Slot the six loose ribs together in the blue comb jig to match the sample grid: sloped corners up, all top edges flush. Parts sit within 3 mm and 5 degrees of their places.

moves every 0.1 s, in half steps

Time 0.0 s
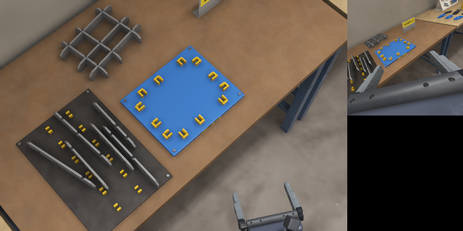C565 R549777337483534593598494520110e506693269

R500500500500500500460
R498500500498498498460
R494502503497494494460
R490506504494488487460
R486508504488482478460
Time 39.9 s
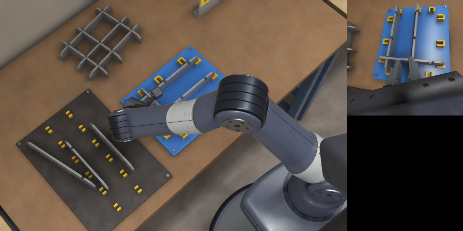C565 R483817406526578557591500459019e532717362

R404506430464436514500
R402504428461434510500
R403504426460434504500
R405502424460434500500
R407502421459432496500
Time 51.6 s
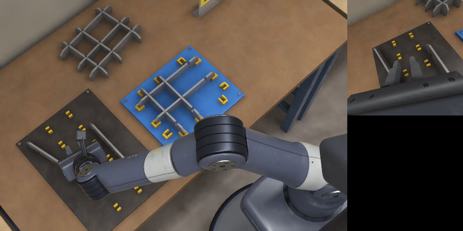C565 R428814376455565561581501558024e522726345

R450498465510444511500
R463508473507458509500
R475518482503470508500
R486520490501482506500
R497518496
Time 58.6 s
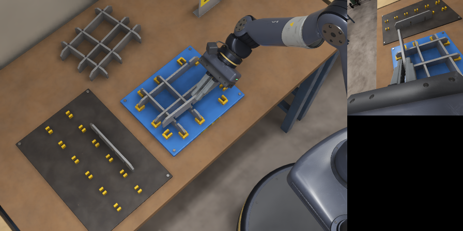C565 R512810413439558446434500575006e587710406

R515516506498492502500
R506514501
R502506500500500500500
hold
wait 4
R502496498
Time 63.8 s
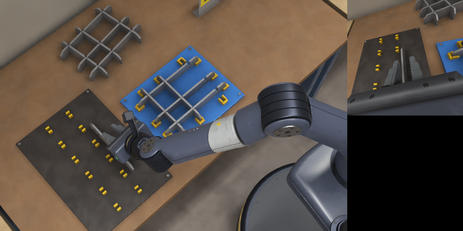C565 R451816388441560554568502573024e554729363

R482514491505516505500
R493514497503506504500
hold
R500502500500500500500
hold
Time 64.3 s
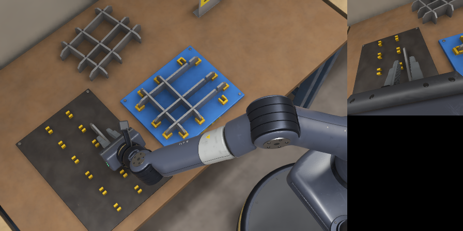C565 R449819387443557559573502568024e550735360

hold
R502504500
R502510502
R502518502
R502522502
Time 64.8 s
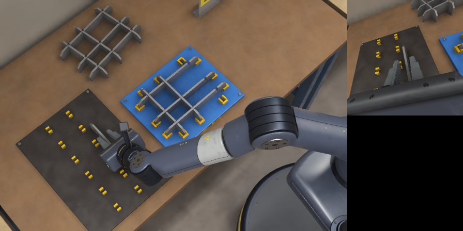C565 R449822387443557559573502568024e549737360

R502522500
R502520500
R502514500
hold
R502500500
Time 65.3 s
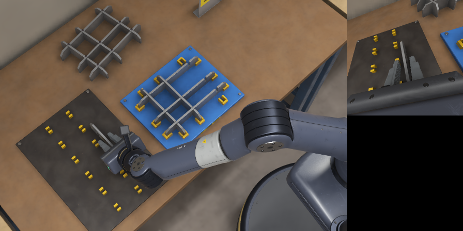C565 R448826387443557559573502568024e547739360

R502500500500500500476
hold
hold
hold
hold
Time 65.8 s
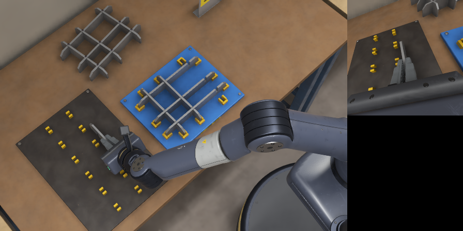C565 R448827387444557559573502568006e547739360

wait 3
R502488500
R502474500
R502456500
R504444499
R507440503
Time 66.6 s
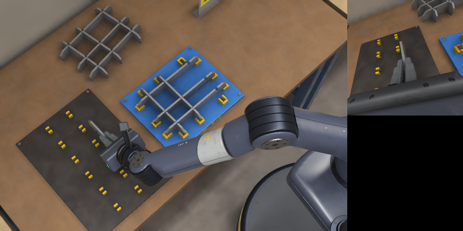C565 R449819387444557559573502568006e550735360

R511444506
R525460520
R542474534
R560486549
R577494563
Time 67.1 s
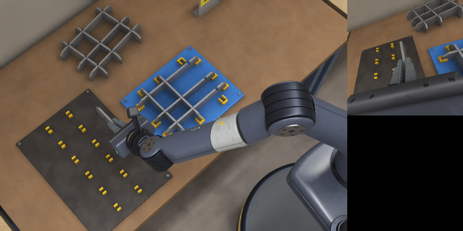C565 R457810394443557559573502568006e557724364

R590498573
R597498580
R600498582500502500500
R602498581
R602498581
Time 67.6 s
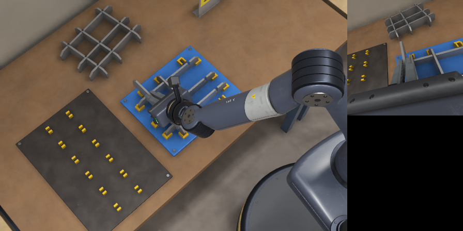C565 R482810416443557559573502568006e571712375

R599496580
R597498578
R593498575
R579498565
R565498551
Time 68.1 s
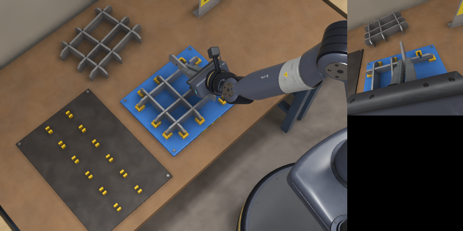C565 R507810437443557559573502568006e583705386

R544502534
R527508520
R513512508
R507512503
R502506500
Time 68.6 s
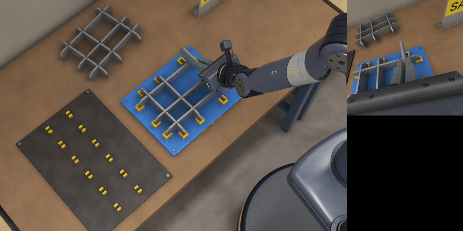C565 R513813443443557560573502568006e584706389

hold
hold
hold
R502500500
R502506500
R502512500
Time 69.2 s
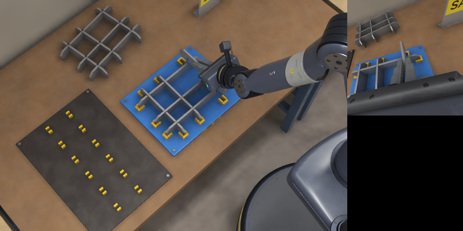C565 R513814443443557560574502568006e583706390

R502516498
R504518497
R504520499
R504522499
R502520500
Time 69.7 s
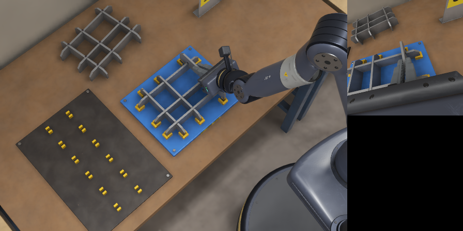C565 R513820442443557560574502568006e578710392

R502518500
R504518499
R504514499
R502512500
hold
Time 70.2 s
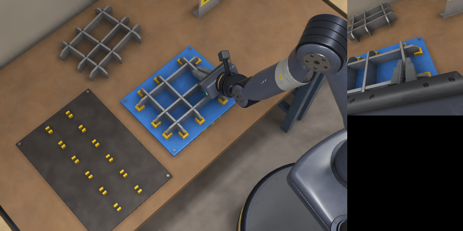C565 R513825442443557560574502568006e575713394

hold
R504498499
hold
R502500500500500500513
hold
hold
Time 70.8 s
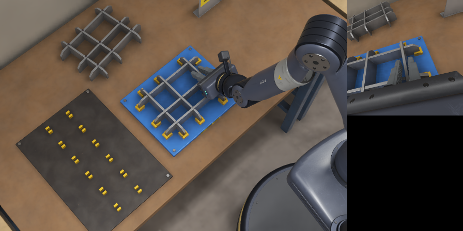C565 R513825442443557560574502568019e574713394

hold
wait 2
R502490500
R502478500
R502464500
R506450499
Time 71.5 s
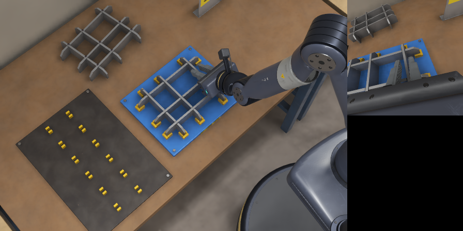C565 R513821442443557560574502568019e578710392

R515440492
R528434484500500502531
R541430475
R550430470500500500500
R550438468
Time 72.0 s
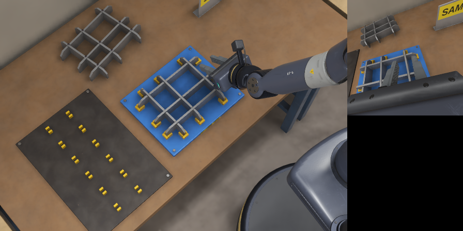C565 R521803437443556560573502568037e596699383

R548446468
R539460476
R526476486
R513488494
hold
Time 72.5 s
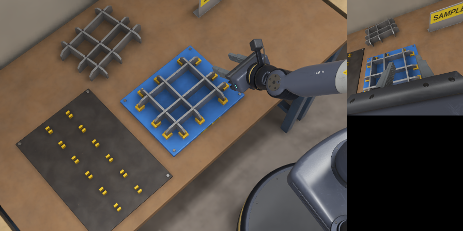C565 R530794432443556560573502568050e611694376

hold
R502500502
hold
hold
hold
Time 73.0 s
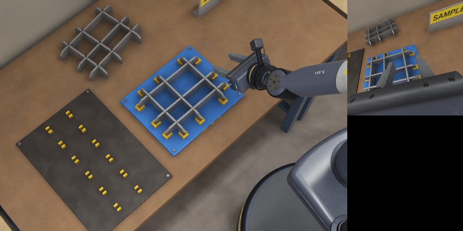C565 R530794432443557560574502568050e611694376

hold
hold
hold
hold
hold
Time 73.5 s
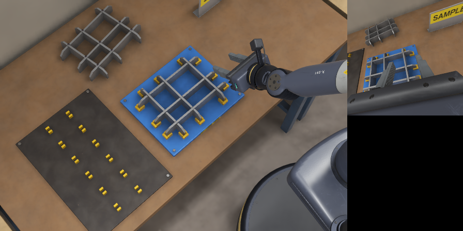C565 R530794432443557560574502568050e611694376

done
